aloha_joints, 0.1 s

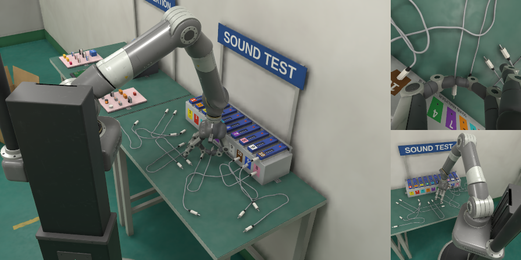R joints 61 56 14 102 -31 30 -124, 407 -398 844, 1 3 -100, 10 99 3, 0, tips 0 -13 158, 30 104 172, 0 8 160, -30 100 173. Torso joints 889. Base. Camera -973 -443 1912, 82 7 -57, 9 -100 1
[1.062, 0.977, 0.239, 1.774, -0.534, 0.527, -2.162, 0.00, 0.000, -0.013, 0.158, 0.030, 0.104, 0.172, 0.000, 0.008, 0.160, -0.030, 0.100, 0.173, 0.889, 0.000, 0.000, 0.000]

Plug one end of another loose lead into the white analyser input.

[1.061, 0.975, 0.238, 1.774, -0.530, 0.528, -2.156, 0.00, 0.000, -0.011, 0.156, 0.030, 0.100, 0.174, 0.000, 0.004, 0.158, -0.030, 0.100, 0.173, 0.889, 0.000, 0.000, 0.000]
